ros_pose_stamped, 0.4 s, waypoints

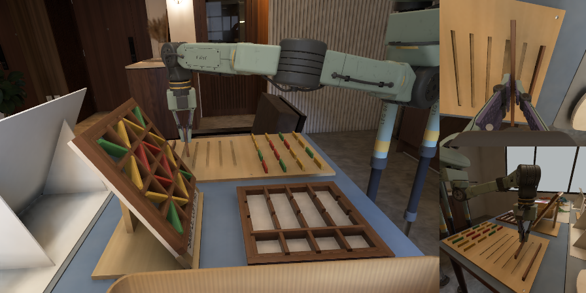R 775 -292 75, 1 0 -100, 99 -16 1, 7. Base. Camera 915 489 354, -28 -88 -38, -94 33 -5
pose: {position: {x: 0.7746, y: -0.2918, z: 0.0745}, orientation: {x: 0.763, y: 0.646, z: 0.003, w: 0.001}}
gripper: {position: 0.0070}
base: {forward: 0.0000, left: 0.0000, turn_left: 0.000}

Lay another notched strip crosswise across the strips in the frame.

pose: {position: {x: 0.7266, y: -0.1528, z: 0.0802}, orientation: {x: 0.603, y: 0.797, z: -0.001, w: 0.000}}
gripper: {position: 0.0002}
base: {forward: -0.0001, left: -0.0001, turn_left: 0.000}
